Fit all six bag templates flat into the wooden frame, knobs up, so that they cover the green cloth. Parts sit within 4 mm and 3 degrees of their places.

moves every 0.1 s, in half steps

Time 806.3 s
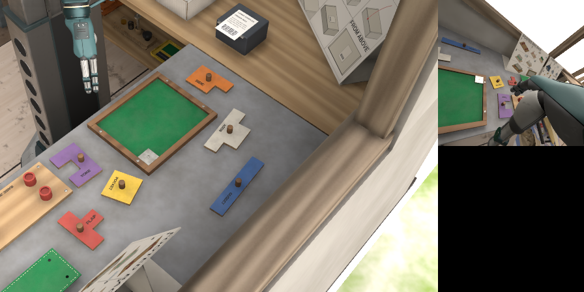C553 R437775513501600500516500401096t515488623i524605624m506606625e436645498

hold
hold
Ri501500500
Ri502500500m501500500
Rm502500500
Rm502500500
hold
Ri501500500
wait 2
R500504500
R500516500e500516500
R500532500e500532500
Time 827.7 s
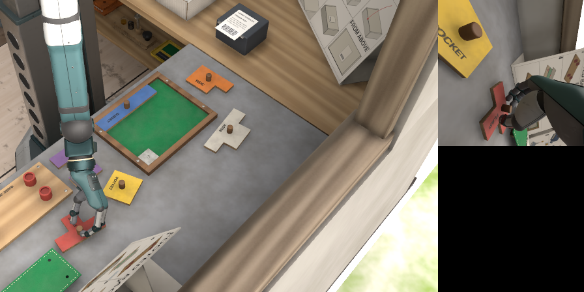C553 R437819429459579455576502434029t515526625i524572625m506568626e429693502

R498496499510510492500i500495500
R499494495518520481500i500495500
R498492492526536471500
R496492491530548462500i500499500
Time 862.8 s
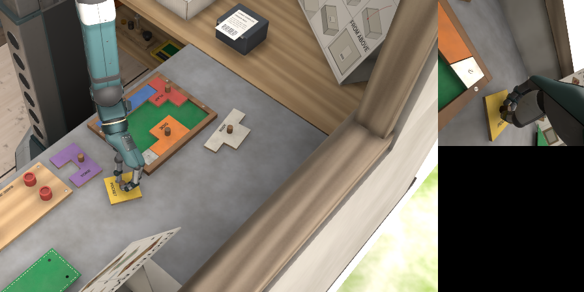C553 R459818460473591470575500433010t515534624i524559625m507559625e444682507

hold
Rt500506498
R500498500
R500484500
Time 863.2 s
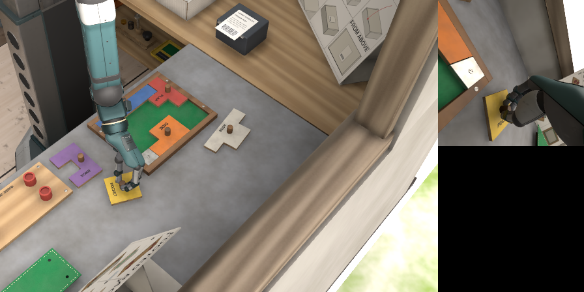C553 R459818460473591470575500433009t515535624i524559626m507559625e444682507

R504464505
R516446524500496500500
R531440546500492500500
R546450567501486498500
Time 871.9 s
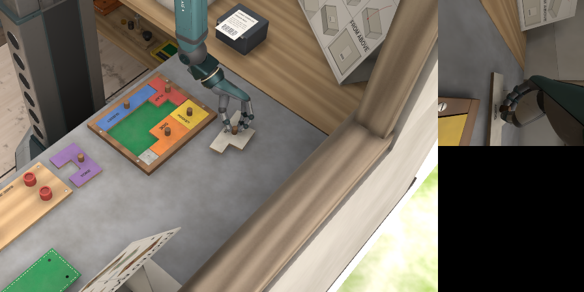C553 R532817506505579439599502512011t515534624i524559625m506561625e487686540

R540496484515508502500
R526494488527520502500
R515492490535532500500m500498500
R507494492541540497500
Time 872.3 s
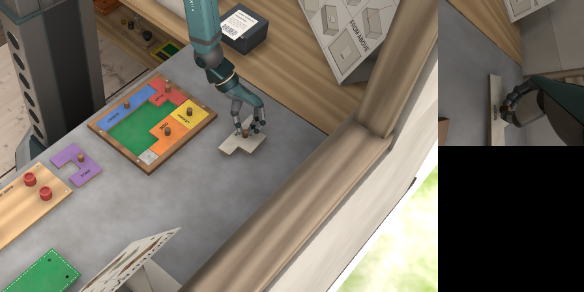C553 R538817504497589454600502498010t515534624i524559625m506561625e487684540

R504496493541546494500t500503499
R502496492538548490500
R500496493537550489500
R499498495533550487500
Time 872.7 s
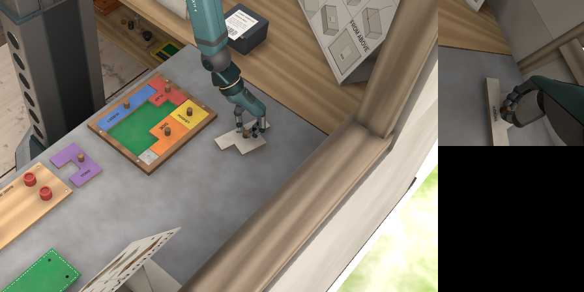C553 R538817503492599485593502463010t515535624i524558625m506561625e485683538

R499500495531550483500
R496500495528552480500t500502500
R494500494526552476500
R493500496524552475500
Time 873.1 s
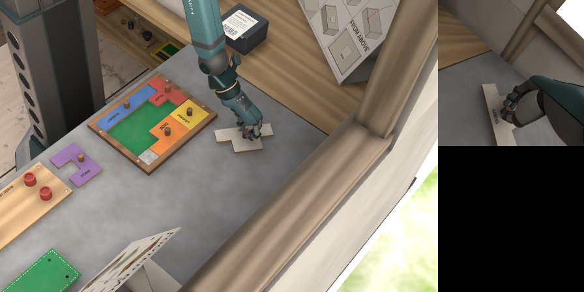C553 R538817503506599509572502430010t515535624i524558625m506561625e484683536

R492502498524550472500
R492502498521548468500t500503499i500499500m500497499
R492502498519546465500
R491504499516544461500t500503499i500498499
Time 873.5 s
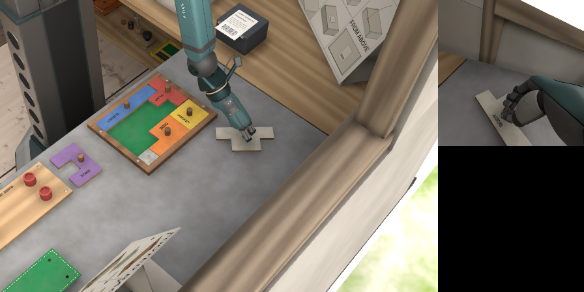C553 R537817503534592518542502409008t515535624i524558625m506560625e483685535

R493508500512534465500
R495512501509524473500i500499500
R497514501505512484500
R498514499
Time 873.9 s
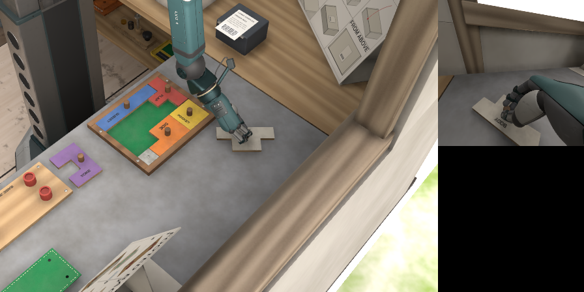C553 R537817503556582516524502403009t515535624i524558625m506560625e483690534

R500510500500500500500t500501500m500499500
Rt500500499i499499499m500502500
Rt500498500i499501499m500504500
Rt500496500i500503499m500506500
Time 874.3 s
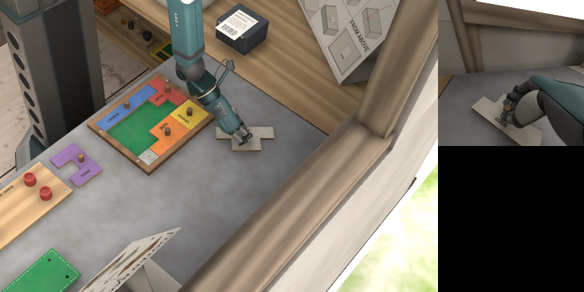C553 R537819503556582516524502403012t515533624i524559625m506561625e483691534

Rt500493500i500508499m500507500
Ri500507500
hold
Rm500502501
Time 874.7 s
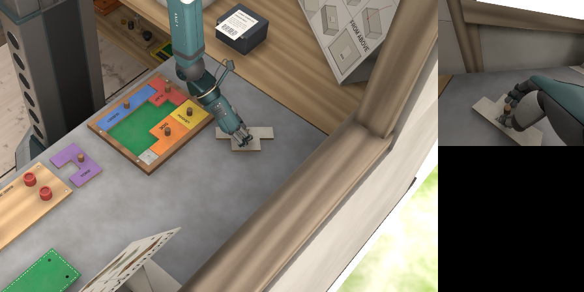C553 R537819503556582516524502403026t515526624i524567625m506568625e483691534

Rm501501501
R500500500499498502500
R503496499496488514500
R505492499492476530500
R509492501484458542500
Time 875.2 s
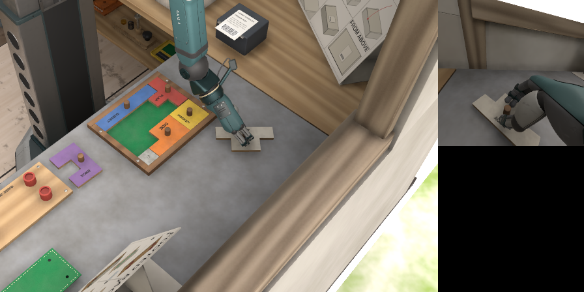C553 R537818503545588517533502406026t515526624i524567625m507568626e483688534

R511494502477444547500m499499500
R511494502472438544500
R508496502469434540500
R507498504465430535500
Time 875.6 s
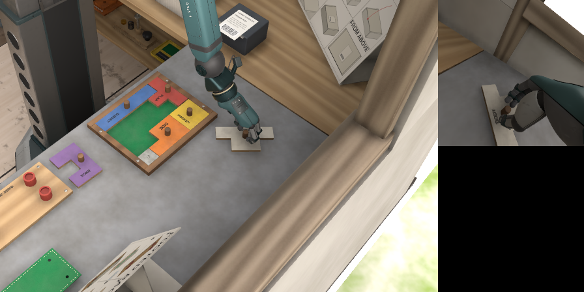C553 R538818503506599509571502430026t515526624i524567625m506567626e484684536

R505498508461428530500
R504500509458430524500
R501502510454432519500
R498504511448434513500
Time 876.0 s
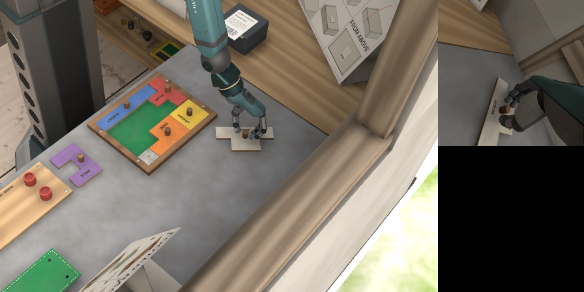C553 R538818503491596475597502475026t515526624i524567625m506567626e486684539

R498504511447440508500
R497504510454454503500
R496504507463470499500
R498502503478484498500
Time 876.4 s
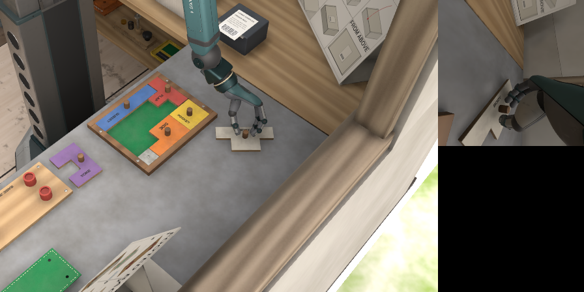C553 R538818504504581442599502510026t515526624i524567625m506567626e487687541

hold
hold
R500502500500500500500
R499502502t500505501i500496501m500495500
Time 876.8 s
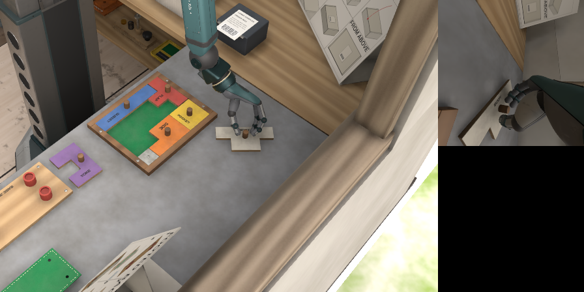C553 R538818504506579439599503513026t515526624i524567625m506567626e487688541

R499502502t500509501i500491501
R500502500t500504500i500495500m500494500
Rt500505500i500495500m500495500
Rt500505499i500497499m500497499
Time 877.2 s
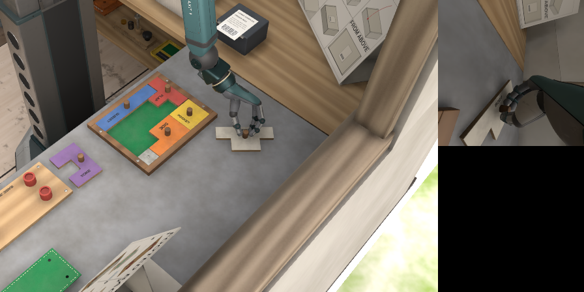C553 R538818504506579439599503513013t515532625i524561626m506561626e487688541

hold
Rt501506498i499496499m500498499
R500502500m500497499
hold
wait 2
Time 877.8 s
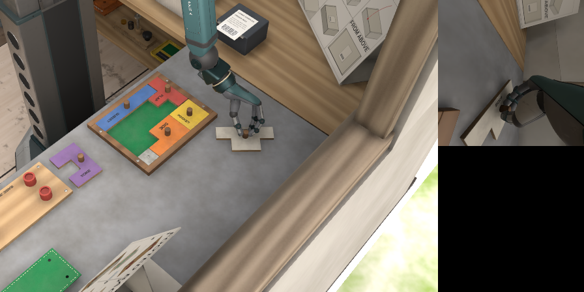C553 R538819504506579439599502513010t515534624i524559626m506559625e488688541

R500496500502500501500
R500492500506504501500
R502492497521518501500
R502492492535530500500
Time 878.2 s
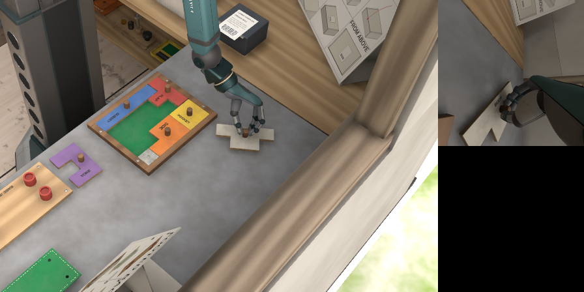C553 R538818504500586448600502504010t515534624i524559626m506559625e487686541

R503492490543540498500
R502496492544546496500
R502496492542550492500
R501496491539552489500
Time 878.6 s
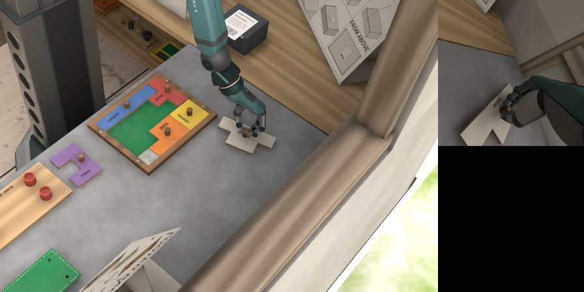C553 R538817504491598480595502469009t515534624i524558626m506559625e486683539

R500498493535554484500
R497498493532554482500
R494500494531554479500
R494500494529554475500
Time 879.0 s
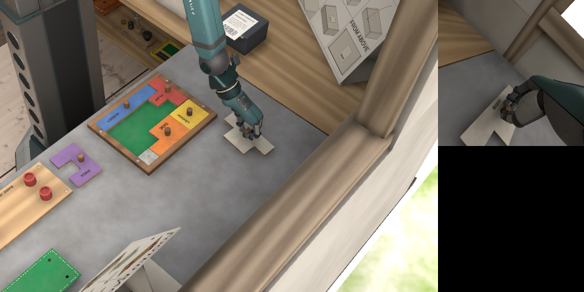C553 R538817503503600507575502433009t515534624i524558626m506559625e484683537

R493500496525554473500
R492500498525552470500
R492502498522550464500t499504499m500499500
R492504498519548460500
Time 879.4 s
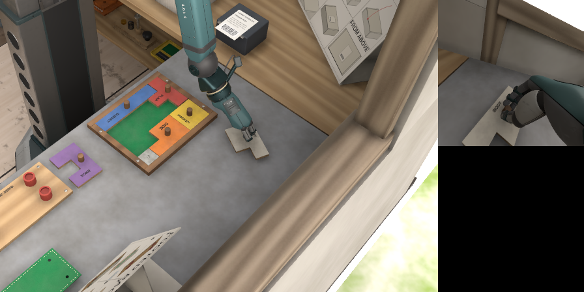C553 R538817503533593518544502410009t515534624i524558626m506559625e483685535

R491506499516542461500
R492508502513534466500
R495510501507520476500
R497510501502508489500t501504499i500498499
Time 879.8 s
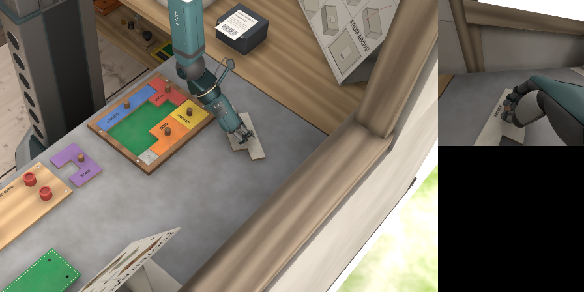C553 R537818503554582516525502403010t514534624i524558626m506560625e483690534

R500508500t500501500i500499500m500499500
Rt500499500i500501500m500501500
Rt500497500i500503500m500503500
Rt500495500i500506500m500506500
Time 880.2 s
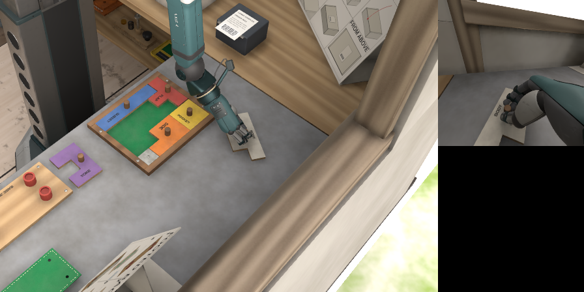C553 R537819503556581516524502403013t514532624i524559626m506560625e483691534

Rt500493500i500509500m500509500
Rt500495500i500506500m500509501
Rt501498500m500508501
hold
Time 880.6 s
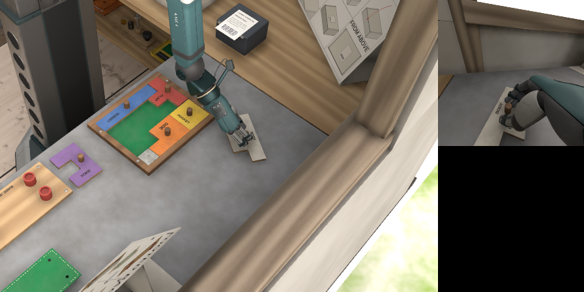C553 R537819503556582516524502403027t515526624i524567626m506569625e483691534

Rm500504501
R502500501501498503500
R503496499497490512500
R505494499493480524500m500501501
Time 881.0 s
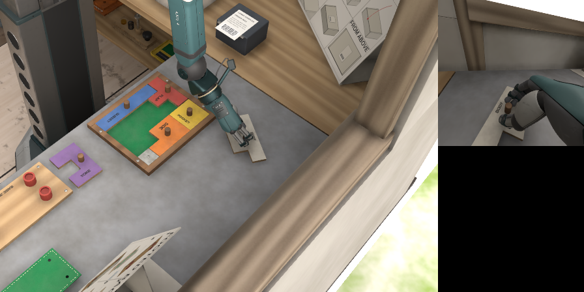C553 R537819503549585517529502404028t515526624i524567626m506571626e483690534

R507492500487468534500m500498500
R509492501483456541500m500496500
R509494501478448541500
R509496501476444537500
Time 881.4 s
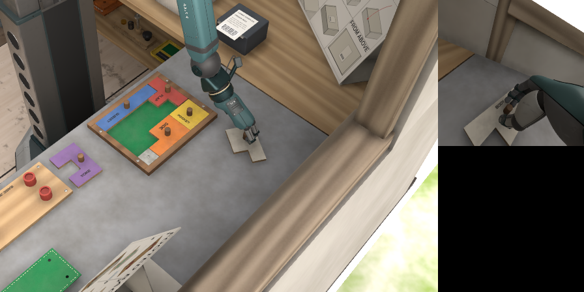C553 R538818503517598514560501420026t515526624i524567626m506568626e483685535

R507498504473444533500
R507498504474444529500
R504498505476454521500
R502498504483468513500
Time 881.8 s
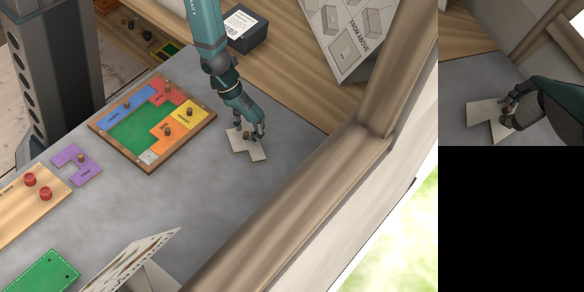C553 R538818503496600498585502447026t515526624i524567626m506568626e485684537

R501500503491484507500
R502500501496494502500
hold
hold
hold
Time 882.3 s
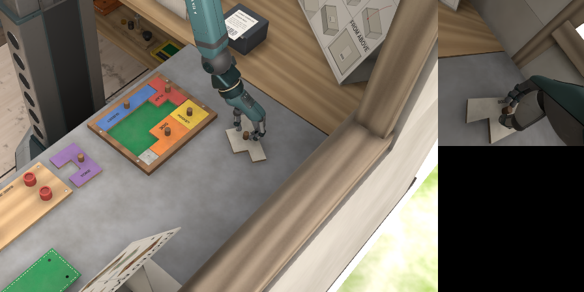C553 R538818503494600495587503451026t515526624i524567626m506568626e485684538

R499500497501502498500
R500502496501504498500
R501502494503504499500
R503500495t500505500i500494500m500494500
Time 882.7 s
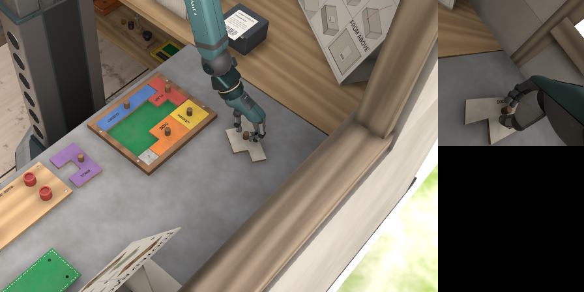C553 R538818503494600496586503449026t515526624i524567626m506567626e485684537

R502500497
Rt500505500i500494500m500494500
Rt500505500i500495500m500495500
Rt500501500i500499500m500499500
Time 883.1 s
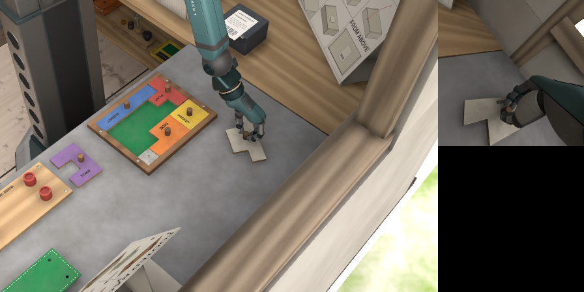C553 R538818502494600496586503449013t515532625i524560626m506560626e485684537

Rt500505499i499497499m500497499
Rt500504499
R500502500m500497499
Ri500498500
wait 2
R500498500501502498500
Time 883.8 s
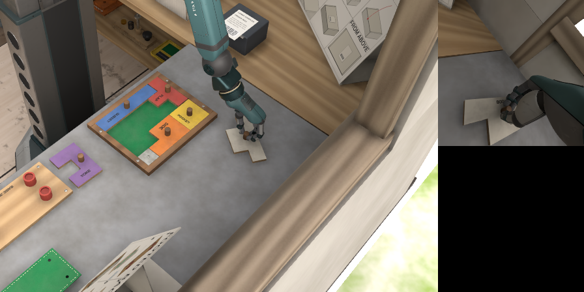C553 R539818502494600496586503449010t515534624i524558625m506559626e485685537

R500494500502504497500
R499492497509516493500
R498492496516530489500
R496496495522542483500
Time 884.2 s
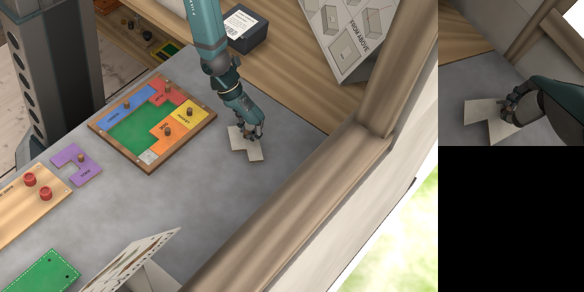C553 R539817502501600505577502436010t515533624i524558625m506559626e484683537

R495498497523548477500
R492500498524550472500
R492502498523550469500t500504499m500497499
R492504498522548464500
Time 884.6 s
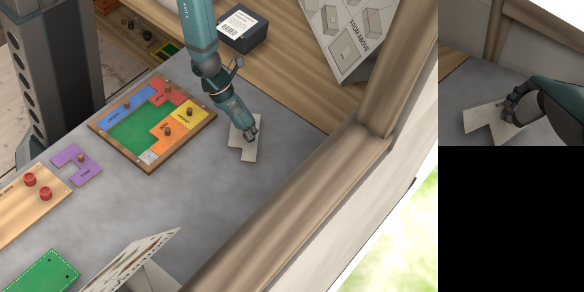C553 R538817502528594518548503412010t515533624i524557625m506559626e483684535

R492504498518544462500
R490506501513536466500
R493508500509526473500
R497510501505514484500
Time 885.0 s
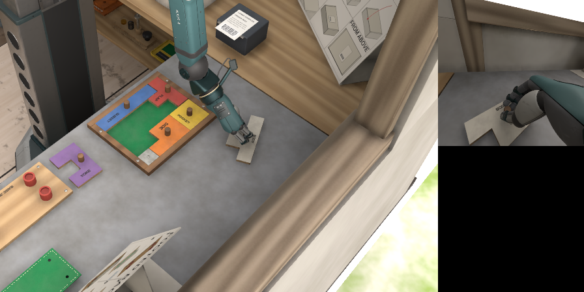C553 R538818502552583517526503403010t515533625i524558625m506559625e483689534

R500510500
R500508500
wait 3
Rt500502500m500499500
Rt499500500i500499500m500499500
Rt500498500i500502500m500502500
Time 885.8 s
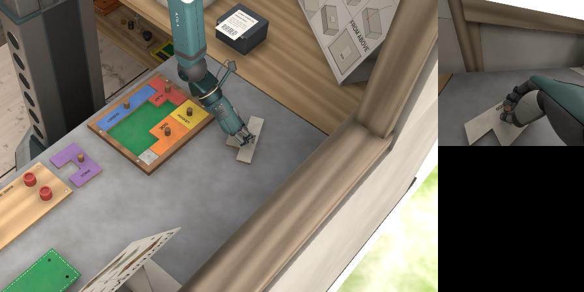C553 R538819502554583516525503403011t515532625i524558626m507559626e483691534

Rt500496500i500505500m500505500
Rt500493500i500510500m500509500
Rt500495500i500508500m500510500
Rm500508500
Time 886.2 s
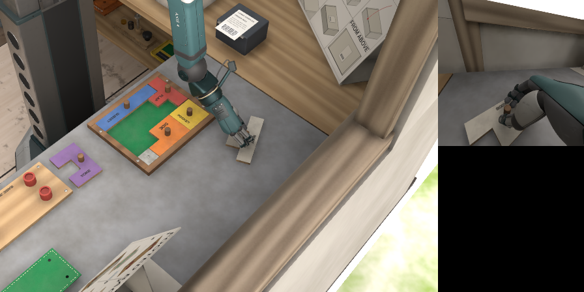C553 R538819502553583516525503403024t515526625i524566626m507566625e483691534

Rm500506501
R500500500
hold
Rm499501501
hold
R502498501500496504500m500500501
